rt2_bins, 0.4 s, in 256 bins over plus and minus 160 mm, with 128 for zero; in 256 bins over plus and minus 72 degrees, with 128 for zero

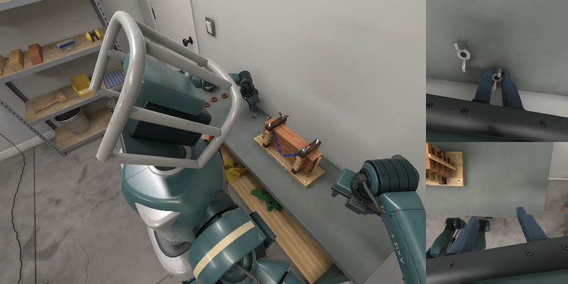R 376 -278 218, 25 7 -97, 26 -97 0, 64. L 572 338 17, 26 -2 -97, 8 100 0, 17. Base. Camera 6 -294 750, 27 59 -76, 84 -53 -11

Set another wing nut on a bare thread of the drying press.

0 128 128 128 128 128 128 107 128 128 168 128 128 128 255 128 128 128
